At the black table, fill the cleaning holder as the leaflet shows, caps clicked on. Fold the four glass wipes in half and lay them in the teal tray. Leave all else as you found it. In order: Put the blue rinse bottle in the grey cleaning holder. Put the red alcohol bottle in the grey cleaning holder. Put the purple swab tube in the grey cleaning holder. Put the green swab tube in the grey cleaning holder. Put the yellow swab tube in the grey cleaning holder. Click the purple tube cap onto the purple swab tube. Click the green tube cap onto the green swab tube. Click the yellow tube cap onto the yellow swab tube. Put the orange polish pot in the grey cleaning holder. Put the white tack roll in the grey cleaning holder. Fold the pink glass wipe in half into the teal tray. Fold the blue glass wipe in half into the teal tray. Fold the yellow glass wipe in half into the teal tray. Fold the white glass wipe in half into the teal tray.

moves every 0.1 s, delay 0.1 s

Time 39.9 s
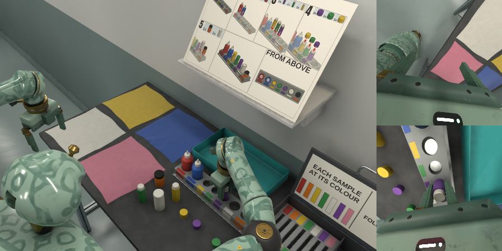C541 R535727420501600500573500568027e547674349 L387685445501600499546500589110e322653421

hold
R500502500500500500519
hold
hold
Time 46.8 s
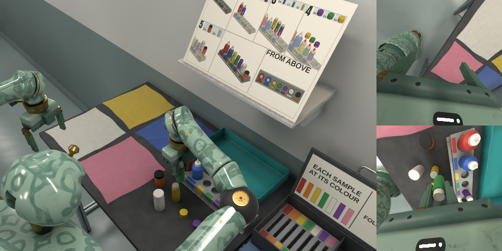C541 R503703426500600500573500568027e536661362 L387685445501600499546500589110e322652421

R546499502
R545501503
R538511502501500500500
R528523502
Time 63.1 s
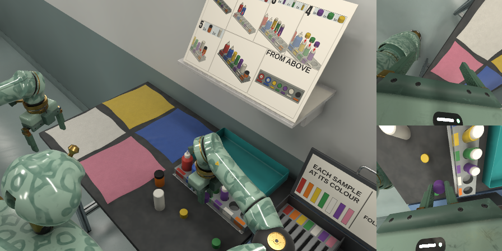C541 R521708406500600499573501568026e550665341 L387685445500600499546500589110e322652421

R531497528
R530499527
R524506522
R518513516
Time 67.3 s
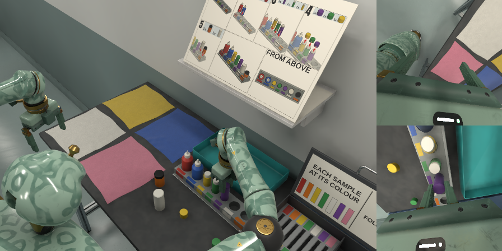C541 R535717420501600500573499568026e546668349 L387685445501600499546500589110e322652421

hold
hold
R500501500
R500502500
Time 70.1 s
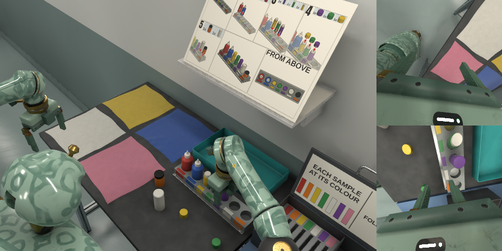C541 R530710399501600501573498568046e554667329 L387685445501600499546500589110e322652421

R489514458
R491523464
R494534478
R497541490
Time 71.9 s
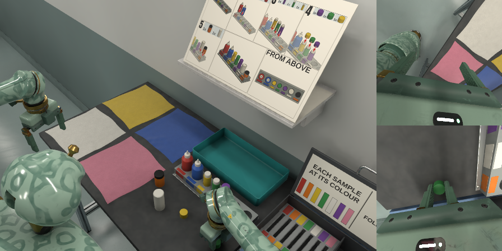C541 R526737381500600500573500568026e557680315 L387685445500600499546500589110e322652421

R499489499
R500478499
R500469499
R499461499
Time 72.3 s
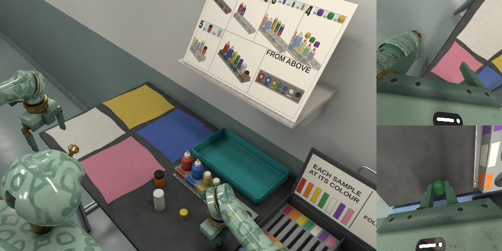C541 R526732381500600500573499568026e557678315 L387685445500600499546500589110e322652421

R499457500
R500457503
R500460509
R501475524
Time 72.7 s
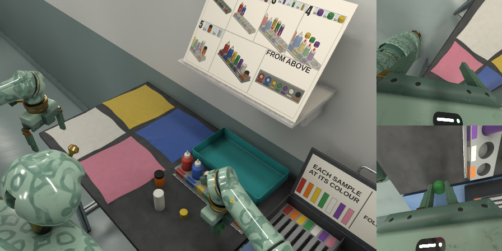C541 R526712382500600501573499568026e556668318 L387685445500600499546500589110e322652421

R502491538
R502499545
R503500546
R503499545
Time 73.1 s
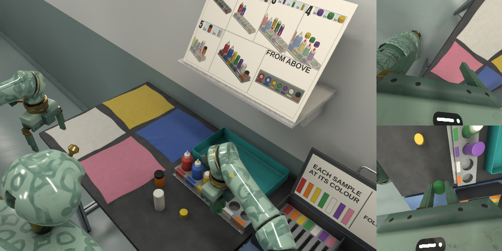C541 R526707398500600499573501568026e552665335 L387685445500600499546500589110e322652421

R503499545
R502500545
R502502545
R502507538
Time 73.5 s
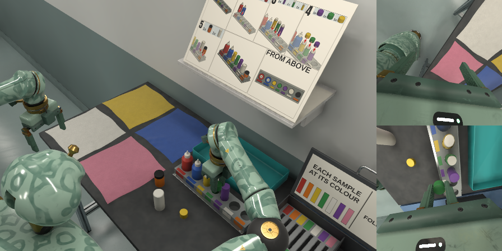C541 R527707418500600499573501568026e544663352 L387685445500600500546500589110e322652421

R502513527
R502514514
R501512504
R500507500
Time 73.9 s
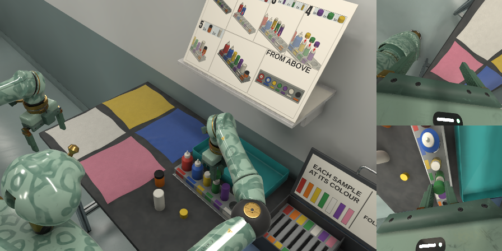C541 R528712428500600500573500568026e540666357 L387685445500600499546500589110e322652421

hold
hold
R500500499
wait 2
R500501499
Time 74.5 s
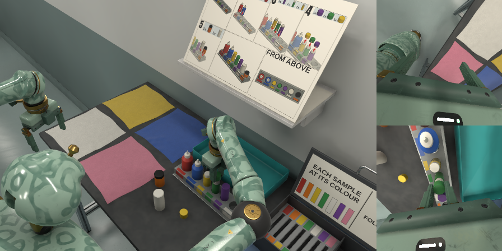C541 R528713428501600500573499568026e540666357 L387685445501600499546500589110e322652421

R500502499
R500504499
R500506499
R500505499
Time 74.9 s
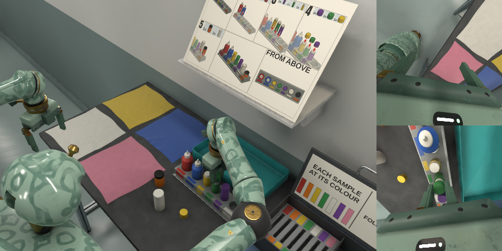C541 R528715428501600500573500568026e541667357 L387685445501600499546500589110e322652421

R500503499
hold
hold
R500499500
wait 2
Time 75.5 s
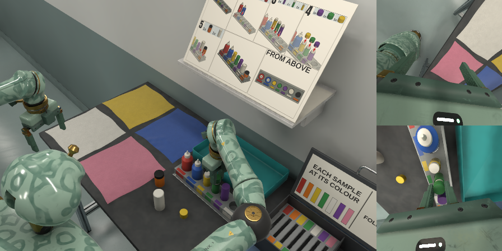C541 R528716428501600500573499568026e541668357 L387685445501600499546500589110e322652421

R500500499
hold
R500502499
R500503500
R500504500
R499505499
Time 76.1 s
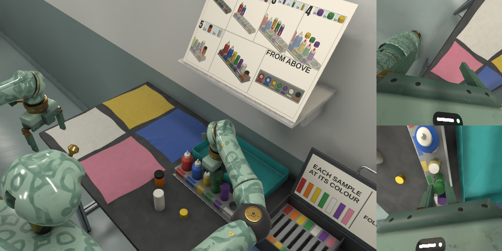C541 R528717428501600500573499568026e541669357 L387685445501600499546500589110e322652421

R499505499
R500505500
R500506499
R500507499
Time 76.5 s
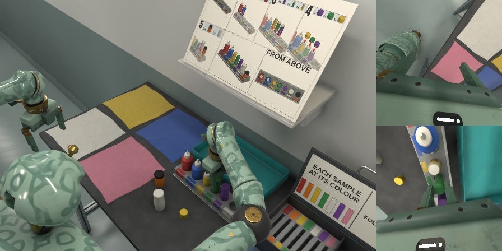C541 R528719428501600501573499568026e541669357 L387685445501600499546500589110e322652421

R500508499
hold
hold
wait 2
R500507499
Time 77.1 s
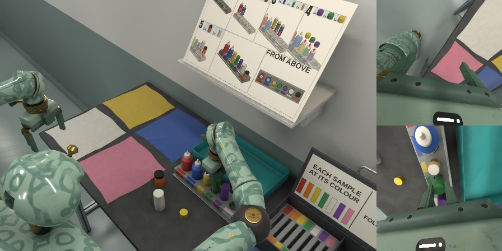C541 R528719428501600501573499568026e541669357 L387685445501600499546500589110e322652421

R500506499
R500503499
R500500499
R500496499
R500494499
R500494499
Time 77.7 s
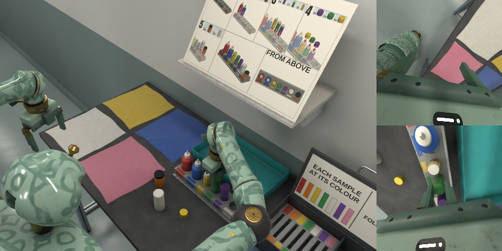C541 R528718428501600500573499568026e541668357 L387685445500600499546500589110e322652421

R499496500
R500497500
hold
hold
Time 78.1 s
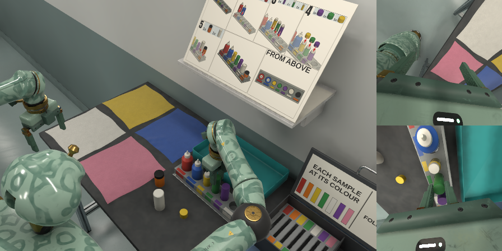C541 R528717428501600500573499568026e541668357 L387685445501600499546500589110e322652421

hold
R499501499
R499502499
R500503500
R500505500
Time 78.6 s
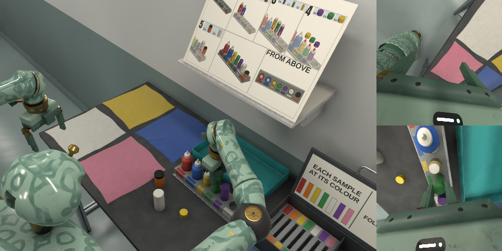C541 R528717428501600500573499568026e541668357 L387685445501600499546500589110e322652421

R500504499
R500503499
hold
hold
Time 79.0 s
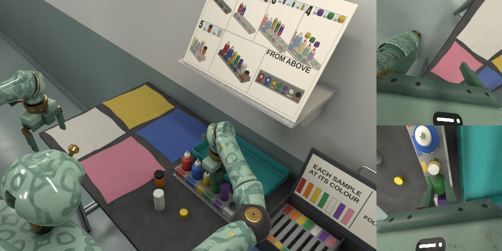C541 R528719428501600500573499568026e541669357 L387685445501600499546500589110e322652421

hold
R500501500500500500520
hold
hold
hold
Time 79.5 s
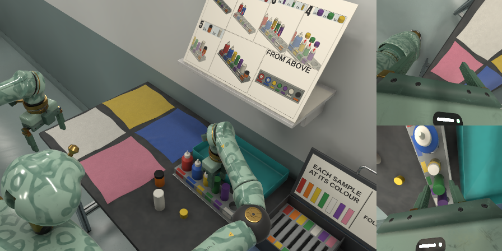C541 R528719428501600500573499568046e541669357 L387685445500600499546500589110e322652421

hold
hold
R500494499
R500488499
R498479499
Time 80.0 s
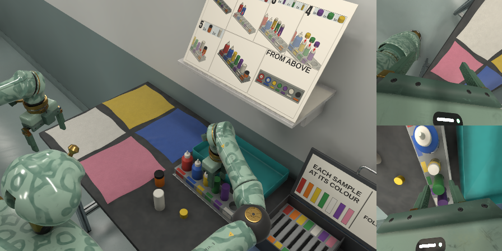C541 R528717428501600500573499568046e541668357 L387685445500600499546500589110e322652421

R495474497
R484481488
R473492480
R468500476e508506490
